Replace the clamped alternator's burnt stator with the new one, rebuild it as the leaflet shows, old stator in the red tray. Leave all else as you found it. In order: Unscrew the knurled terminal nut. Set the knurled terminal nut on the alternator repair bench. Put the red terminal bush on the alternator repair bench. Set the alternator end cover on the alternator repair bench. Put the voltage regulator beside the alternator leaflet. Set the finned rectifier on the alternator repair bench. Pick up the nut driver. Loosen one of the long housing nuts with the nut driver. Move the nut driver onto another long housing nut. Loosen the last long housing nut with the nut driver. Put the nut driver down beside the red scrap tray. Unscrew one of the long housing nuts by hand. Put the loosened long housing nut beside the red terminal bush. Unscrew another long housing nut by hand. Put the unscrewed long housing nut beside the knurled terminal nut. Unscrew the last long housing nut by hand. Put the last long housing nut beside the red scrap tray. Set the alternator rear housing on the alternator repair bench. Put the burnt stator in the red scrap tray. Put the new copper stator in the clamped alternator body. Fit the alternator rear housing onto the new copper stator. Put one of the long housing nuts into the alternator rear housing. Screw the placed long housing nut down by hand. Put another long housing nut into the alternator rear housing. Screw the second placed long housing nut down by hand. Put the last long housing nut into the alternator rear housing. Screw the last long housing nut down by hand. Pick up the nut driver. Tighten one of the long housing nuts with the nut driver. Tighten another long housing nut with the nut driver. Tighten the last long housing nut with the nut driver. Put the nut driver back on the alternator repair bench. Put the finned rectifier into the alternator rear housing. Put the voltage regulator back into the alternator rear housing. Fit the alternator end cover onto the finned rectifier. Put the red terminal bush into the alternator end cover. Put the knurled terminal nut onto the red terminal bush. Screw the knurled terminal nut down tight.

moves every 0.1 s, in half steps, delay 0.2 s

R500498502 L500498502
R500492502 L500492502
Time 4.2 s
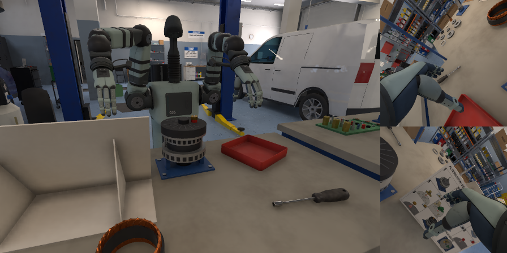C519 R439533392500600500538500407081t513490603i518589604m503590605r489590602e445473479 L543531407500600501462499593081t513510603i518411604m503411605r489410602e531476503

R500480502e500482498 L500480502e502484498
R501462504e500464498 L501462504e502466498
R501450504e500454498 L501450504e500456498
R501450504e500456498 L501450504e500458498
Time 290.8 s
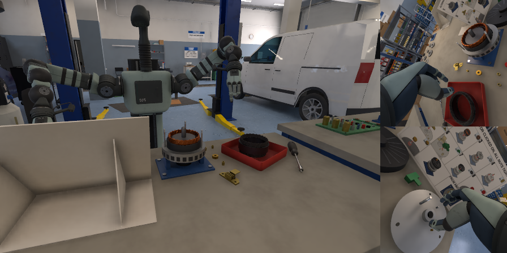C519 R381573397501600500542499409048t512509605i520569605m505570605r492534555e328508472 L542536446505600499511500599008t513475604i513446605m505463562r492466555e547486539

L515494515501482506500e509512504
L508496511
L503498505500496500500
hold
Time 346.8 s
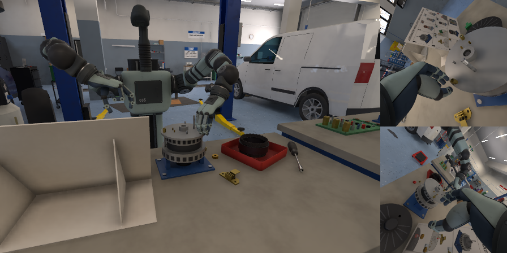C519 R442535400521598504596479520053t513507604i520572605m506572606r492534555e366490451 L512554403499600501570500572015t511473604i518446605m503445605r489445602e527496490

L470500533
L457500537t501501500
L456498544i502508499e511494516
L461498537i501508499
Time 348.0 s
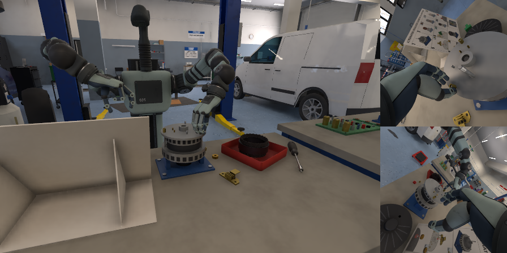C519 R442535401521598504596479520053t513507604i520572605m506572606r492534555e367490451 L508554403499600501570500572022t516480605i518445605m503446605r490445602e527495491

L512498538t500499500
L487496537t501500500
L470498535i500501500
L461500539i501505499
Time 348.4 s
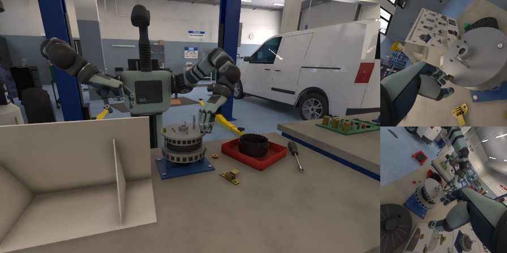C519 R442535401521598504596479520053t513507604i520572605m506572606r492534555e366490451 L513554406500600500569501572019t512476604i517443606m503446605r490445602e530494494

L465496540i501509499
L462498534
L478500494i500501500m501507498
L494504452i500499500m500502499r500503499
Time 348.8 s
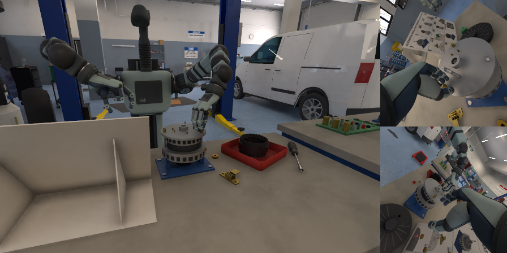C519 R442535401521598504596479520053t513507604i520572605m506572606r492534555e366490451 L507553412500600499570501572019t513476604i517446605m503443606r489442603e533491499

L509504445m501500500
L519502463m500499500
L522496479
L525494485t496497500
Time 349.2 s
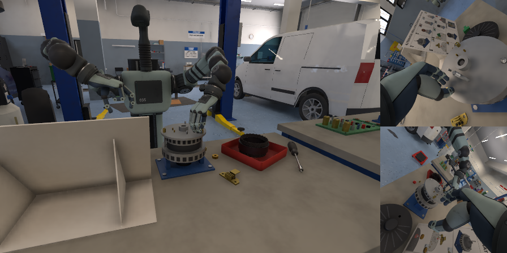C519 R442535400521598504596479520053t513507604i520572605m506572606r492534555e367490451 L507555404499600501570500572019t515477605i517446605m504446605r489445602e528493493

L529498504
L532502528
L514498538
L487496537
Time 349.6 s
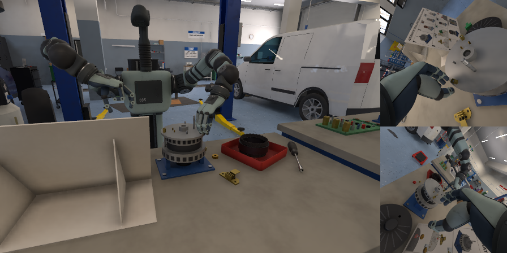C519 R442535401521598504596479520053t513507604i520572605m506572606r492534555e366490451 L512554403499600501570500572018t512476605i517445605m503445605r489445602e527496490

L470498533
L461500537i501505499
L461498541i501510498
L463498536i501507499
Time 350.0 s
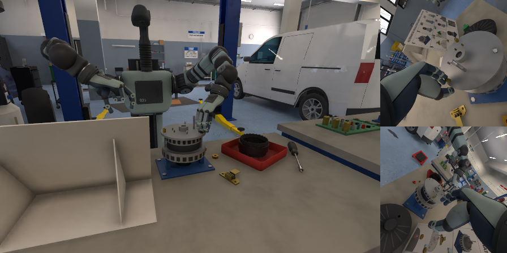C519 R443535400521598504596479520053t513507604i520572605m506572606r492534555e366490451 L512554408499600500569501572021t512476605i516438606m503445605r489445602e531492496

L477498497i501501500m502507498
L480500461m501507499r504503499
L492500453i500498500m500504499
L513500463m499500500
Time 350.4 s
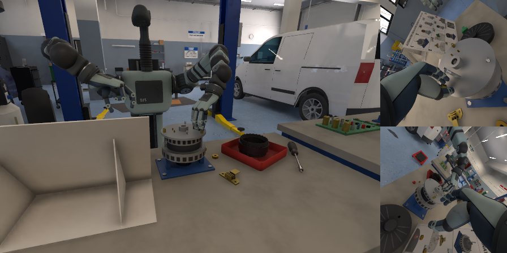C519 R443535401521598504596479520053t513507604i520572605m506572606r492534555e366490451 L507554410499600500569501572017t512476605i518447605m504445605r488445602e532490498

L525502474m500498500
L529500482
L531500504t497495498
L530500528t499498499
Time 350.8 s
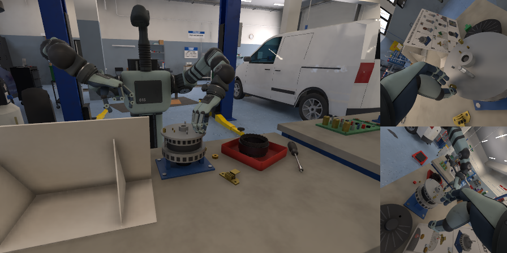C519 R442535401521598504596479520053t513507604i520572605m506572606r492534555e366490451 L509554402499600501570500572020t514479605i518446605m503446605r490445602e527495491

L512496538
L489496535t500501500
L482498522i500501500e508498509
hold
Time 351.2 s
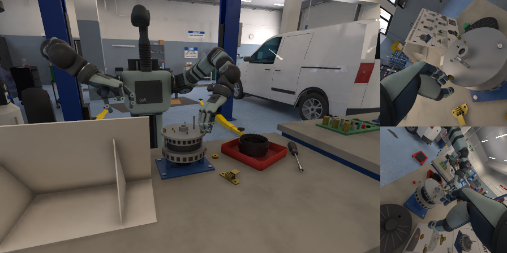C519 R442535401521598504596479520053t513507604i520572605m506572606r492534555e366490451 L514554406500600500569501572018t512475604i517443605m504445605r490445602e530494494

Li502505499
Li502506499
Li503508499
Li503509499
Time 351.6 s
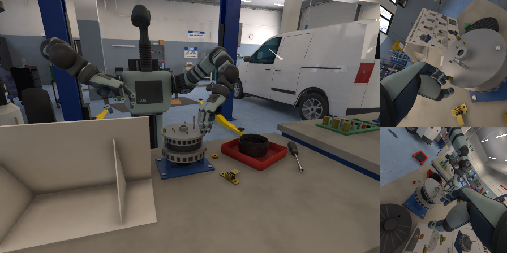C519 R443535400521598504596479520053t513507604i520572605m506572606r492534555e366490451 L513554407500600499569501573021t512476604i515440606m504445605r490445602e532493496

Li503511498
L484500520i503512498
L473500530i502514497
L474500534i501512497m500501500
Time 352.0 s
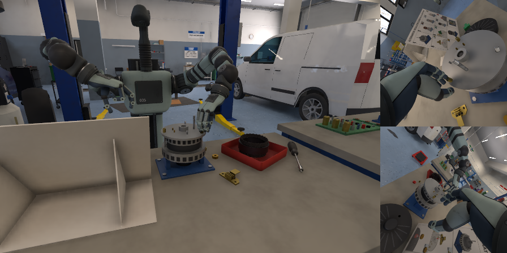C519 R442535400521598504596479520053t513507604i520572605m506572606r492534555e366490451 L511554407499600500570500572021t512476604i517440606m504445605r490445602e531493496

L469502537i500502499m501507498
L477502509i499495501m500507498r500502500
L487504466i499493502m500502500
L501502445r500503500
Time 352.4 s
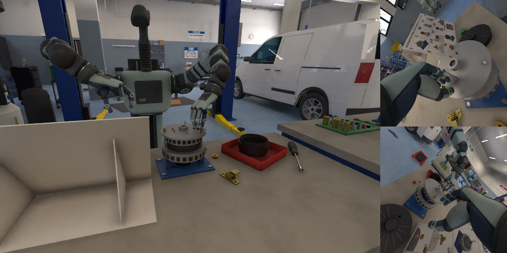C519 R442535401521598504596479520053t513507604i520572605m506572606r492534555e366490451 L506553413500600500570501572015t512476604i519452604m503445605r489442602e533490499

L513502454m500499500r500501500
L523500473
L527496480r500499500
L533498493t494497500
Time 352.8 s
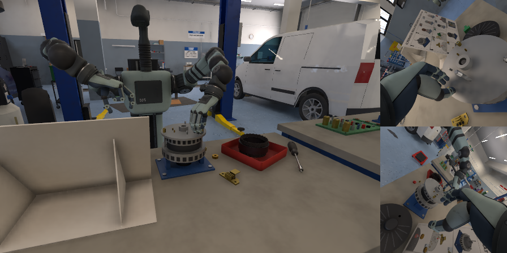C519 R442535400521598504596479520053t513507604i520572605m506572606r492534555e367490451 L507554404499600501570500571020t517478605i518446605m503446605r489446602e528494492

L537502519t496496500
L522498536t499499500
L494496540
L474496534t501500500
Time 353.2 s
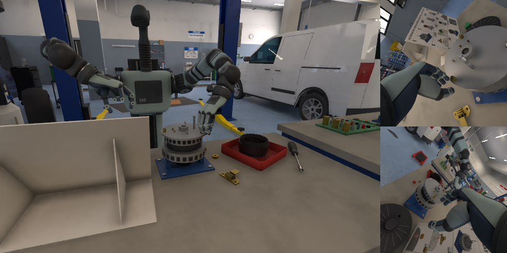C519 R442535400521598504596479520053t513507604i520572605m506572606r492534555e367490451 L513555403499600501570500572018t512476605i518446605m503445605r489445602e528496491

L464500536
L461500541i502509498
L459498541i500509498m501501500
L455500519i500507498
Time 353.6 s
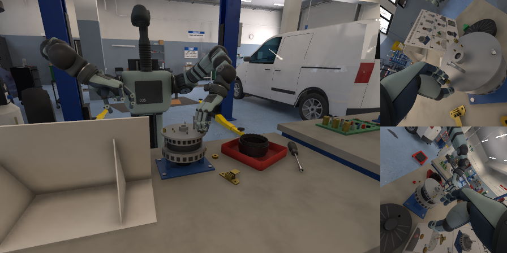C519 R442535400521598504596479520053t513507604i520572605m506572606r492534555e366490451 L511554409500600499568501573021t512476605i518441606m501443605r489445602e532492497

L455500481i500502500m505507499
L464500463i500498501m506508498
L498498462m504506498
L525502470m501500500
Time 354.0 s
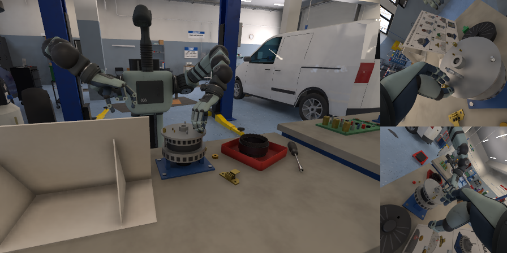C519 R443534401521598504596479520053t513507604i520572605m506572606r492534555e366490451 L506554408499600500569500572017t513476605i518448605m502444606r489445602e531491497

L534504477
L537504492
L538510517t493499500m499499500
L516500529
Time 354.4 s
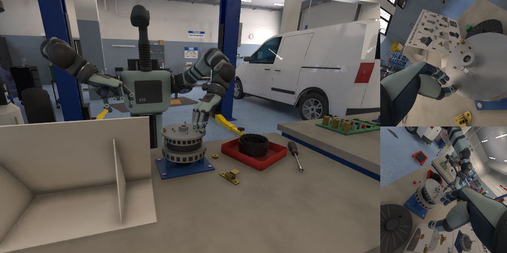C519 R442535401521598504596479520053t513507604i520572605m506572606r492534555e366490451 L510553402499600500570500572018t516477605i518446606m504446605r489445602e526495490

L481494526t499500500
L468494515t501500500
L477498507t501500500
hold
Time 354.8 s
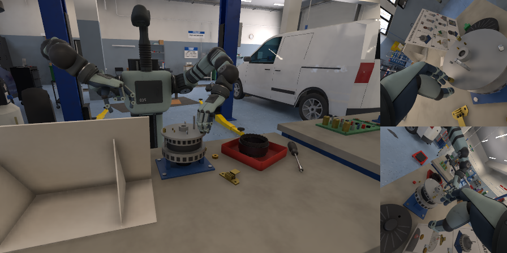C519 R442535401521598504596479520053t513507604i520572605m506572606r492534555e366490451 L511554406499600500570500572019t512476605i518444606m503445605r489445602e530494494

hold
hold
hold
hold
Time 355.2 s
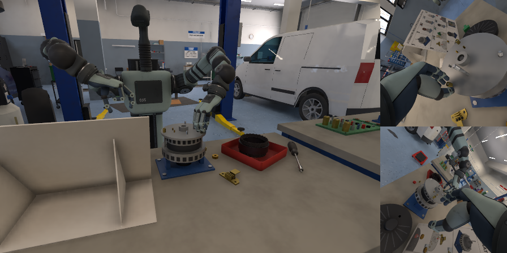C519 R442535401521598504596479520053t513507604i520572605m506572606r492534555e366490451 L509554406499600500570500572018t513476605i518446606m503445605r489445602e529493494

hold
hold
L498500502
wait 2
L498494502
L499476504
L501452506500498500500
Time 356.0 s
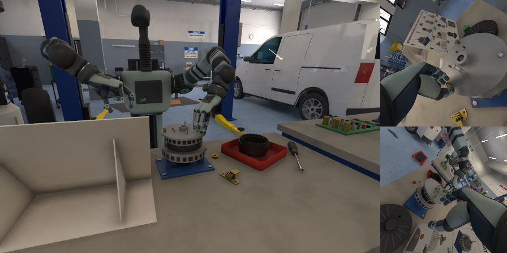C519 R442535401521598504596479520053t513507604i520572605m506572606r492534555e366490451 L509554406499600500570500572018t513476605i518446606m503445605r489445602e529493494

L502432512500488500500e495478513
L503426526500478500500
L509444555500470500500
L515472585500466500500
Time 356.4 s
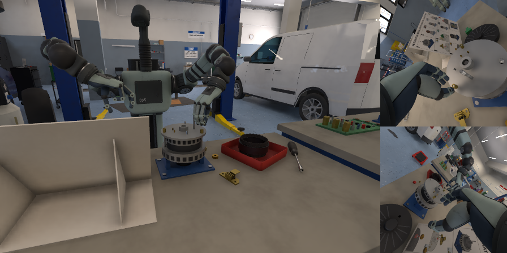C519 R442535401521598504596479520053t513507604i520572605m506572606r492534555e366490451 L509546407499600501567500574018t513476605i518446606m503445605r489445602e528490496

L518502598500464500500
L518524596500464502500
L513548581500464502500
L510566567502464500500
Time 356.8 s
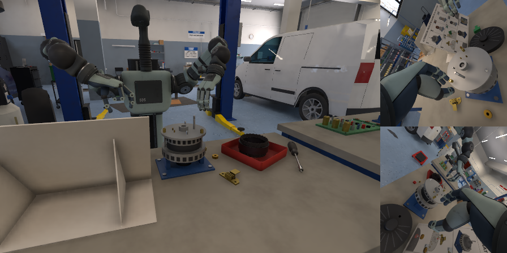C519 R442535401521598504596479520053t513507604i520572605m506572606r492534555e366490451 L511538419500600500551500586018t513476605i518446606m503445605r489445602e535482513

L507580556502464500500e530524527
L505590546502466500500e526530509
L504596540500466500500
L505598536500466500500
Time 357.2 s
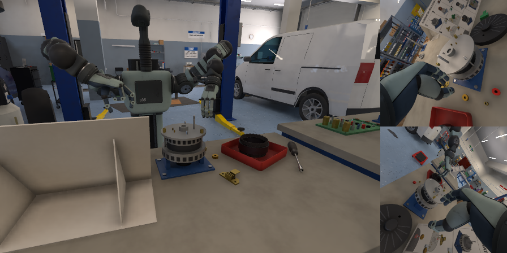C519 R442535401521598504596479520053t513507604i520572605m506572606r492534555e367490451 L515552436499600500523500597018t513476605i518446606m503445605r489445602e544485524

L504596532500468500500
L504588530500472500500
L503568524500478500500
L502546518500484500500
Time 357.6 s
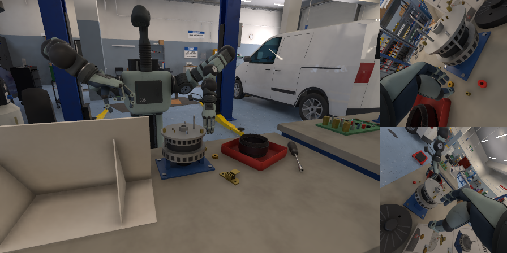C519 R442535401521598504596479520053t513507604i520572605m506572606r492534555e367490451 L516572444499600500499500600018t513476605i518446606m503445605r489445602e547490522

L500522508500492500500
L499506504
hold
hold
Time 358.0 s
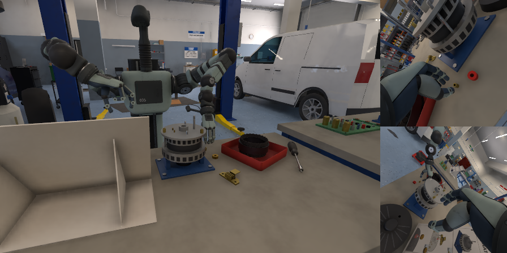C519 R442535401521598504596479520053t513507604i520572605m506572606r492534555e367490451 L516583447499600500487500599018t513476605i518446606m503445605r489445602e547493518

L498504502500506500500
L498512500500514500500
L498518500500522500500
L498522502500524500500
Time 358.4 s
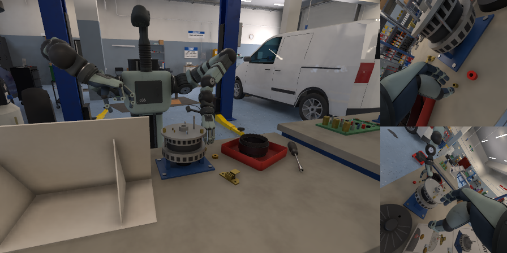C519 R442535401521598504596479520053t513507604i520572605m506572606r492534555e367490451 L516584447499600500490500599018t513476605i518446606m503445605r489445602e548494518

L498522502500520500500
L498524502500514500500
L498524500
L498522500
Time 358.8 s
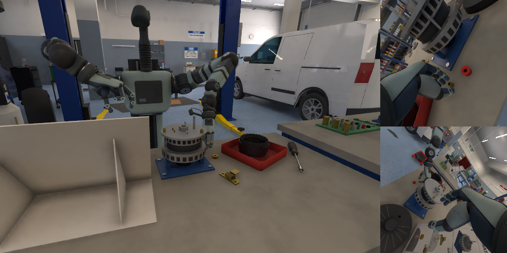C519 R442535401521598504596479520053t513507604i520572605m506572606r492534555e367490451 L516589447499600501505499600018t513476605i518446606m503445605r489445602e551498519

L498514502
hold
L499506504500500500500t500496500i500504500m500503500r500504500
Lt500495500i500506500m500505500r500505500
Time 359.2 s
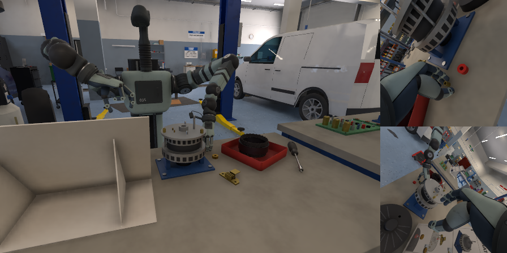C519 R442535401521598504596479520053t513507604i520572605m506572606r492534555e367490451 L516592447499600500507500600018t512476605i518446606m503445605r489445602e551501518

Li500506500m500505500r500505500
L500506502t501494500i500506500m500505500r500505500
Lt501493500i500506500m500505500r500505500
Lt501492499i500506499m500505500r500505500
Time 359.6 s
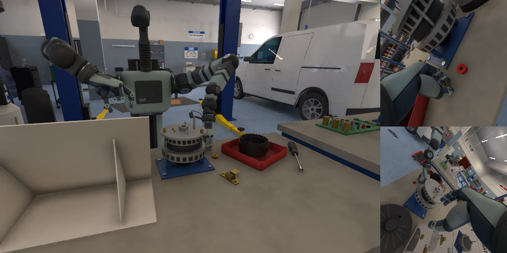C519 R442535401521598504596479520053t513507604i520572605m506572606r492534555e367490451 L515592448499600500507500600012t512475605i518451606m503449605r489449602e551501518

Lt501490499m500505500r500505500
Lt501493498m500501499r500506500
Lt501489497i499503499m500501499r500506500
Lt501486495i499505498m501502498
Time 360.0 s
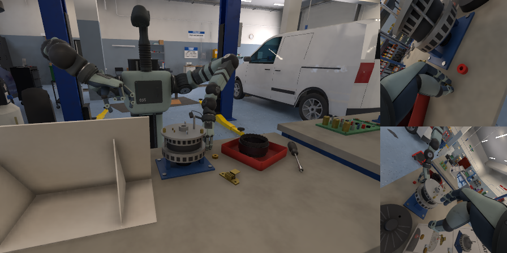C519 R442535401521598504596479520053t513507604i520572605m506572606r492534555e367490451 L516591447499600501507499600004t512473606i518457605m503455606r489456602e551501518

hold
Lt501488496i500506498m501504498
Lm500504498
Lt501489497
